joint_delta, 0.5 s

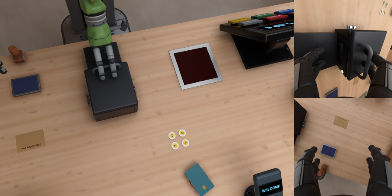R joints 23 33 29 71 122 162 161, 620 -368 176, 30 11 -95, 37 -93 1, 126, tips 18 -74 147, 18 74 147, -18 74 147, -18 -74 147. L joints -29 20 11 92 126 118 -16, 602 -20 70, 51 0 -86, 86 0 51, 100, tips 19 60 146, 18 -55 147, -18 -55 147, -18 60 145. Torso joints 771. Camera 987 -45 827, -30 16 -94, 26 96 8

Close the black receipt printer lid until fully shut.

R499503498498500499502500 L507517506476492538472479t500489501i500510500m500510500r500486502 T499
